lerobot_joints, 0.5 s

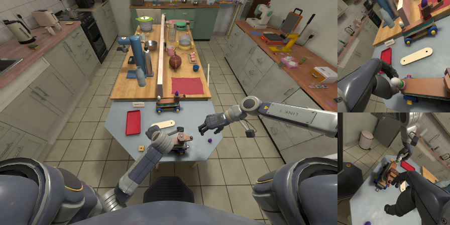R joints 68 94 -120 102 -48 47 96, 369 -218 232, 0 1 -100, -1 100 1, 57, tips 15 11 125, 24 82 125, 7 83 125, -10 40 66, -22 39 59. L joints 56 -3 -100 108 -38 -95 65, 369 63 166, 0 0 -100, -87 -49 0, 17, tips 15 -30 124, 24 -62 125, 6 -62 125, -11 -43 56, -22 -42 51. Torso joints 757. Base. Head 0 54. Camera 105 -1 788, 58 0 -81, 0 -100 0
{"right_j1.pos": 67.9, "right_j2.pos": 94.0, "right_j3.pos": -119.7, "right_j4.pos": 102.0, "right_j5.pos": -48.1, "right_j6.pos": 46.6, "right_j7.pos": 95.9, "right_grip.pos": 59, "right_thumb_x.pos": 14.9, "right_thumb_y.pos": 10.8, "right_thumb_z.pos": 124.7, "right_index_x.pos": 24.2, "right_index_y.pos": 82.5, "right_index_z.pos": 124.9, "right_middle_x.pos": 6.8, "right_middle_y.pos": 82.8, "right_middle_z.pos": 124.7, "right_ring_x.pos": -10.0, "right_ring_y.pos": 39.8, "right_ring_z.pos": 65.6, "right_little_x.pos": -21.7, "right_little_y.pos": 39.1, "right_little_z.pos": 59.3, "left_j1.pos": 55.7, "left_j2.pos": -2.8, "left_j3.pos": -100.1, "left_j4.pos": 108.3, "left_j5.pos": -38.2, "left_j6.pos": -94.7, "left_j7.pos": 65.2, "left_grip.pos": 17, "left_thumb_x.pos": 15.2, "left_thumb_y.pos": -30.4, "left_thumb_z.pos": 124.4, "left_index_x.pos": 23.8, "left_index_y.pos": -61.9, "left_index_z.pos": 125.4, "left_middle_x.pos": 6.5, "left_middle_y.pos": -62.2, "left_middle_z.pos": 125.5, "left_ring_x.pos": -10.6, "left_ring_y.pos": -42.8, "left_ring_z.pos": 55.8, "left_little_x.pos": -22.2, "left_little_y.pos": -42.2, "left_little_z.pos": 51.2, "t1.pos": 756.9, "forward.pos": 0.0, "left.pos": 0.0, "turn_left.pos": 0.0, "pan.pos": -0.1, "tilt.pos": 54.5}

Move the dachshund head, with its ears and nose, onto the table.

{"right_j1.pos": 67.4, "right_j2.pos": 94.7, "right_j3.pos": -119.4, "right_j4.pos": 102.8, "right_j5.pos": -47.9, "right_j6.pos": 46.2, "right_j7.pos": 96.9, "right_grip.pos": 59, "right_thumb_x.pos": 14.9, "right_thumb_y.pos": 10.8, "right_thumb_z.pos": 124.8, "right_index_x.pos": 24.2, "right_index_y.pos": 82.7, "right_index_z.pos": 124.9, "right_middle_x.pos": 6.7, "right_middle_y.pos": 82.1, "right_middle_z.pos": 124.7, "right_ring_x.pos": -10.0, "right_ring_y.pos": 39.9, "right_ring_z.pos": 65.2, "right_little_x.pos": -21.6, "right_little_y.pos": 38.7, "right_little_z.pos": 58.9, "left_j1.pos": 57.9, "left_j2.pos": -3.2, "left_j3.pos": -101.6, "left_j4.pos": 109.6, "left_j5.pos": -38.4, "left_j6.pos": -95.0, "left_j7.pos": 63.2, "left_grip.pos": 2, "left_thumb_x.pos": 16.3, "left_thumb_y.pos": -41.4, "left_thumb_z.pos": 121.4, "left_index_x.pos": 22.8, "left_index_y.pos": -56.9, "left_index_z.pos": 123.5, "left_middle_x.pos": 6.4, "left_middle_y.pos": -56.6, "left_middle_z.pos": 123.4, "left_ring_x.pos": -10.3, "left_ring_y.pos": -42.6, "left_ring_z.pos": 55.8, "left_little_x.pos": -21.6, "left_little_y.pos": -41.7, "left_little_z.pos": 51.5, "t1.pos": 757.5, "forward.pos": 0.1, "left.pos": 0.0, "turn_left.pos": 0.0, "pan.pos": -0.1, "tilt.pos": 54.4}
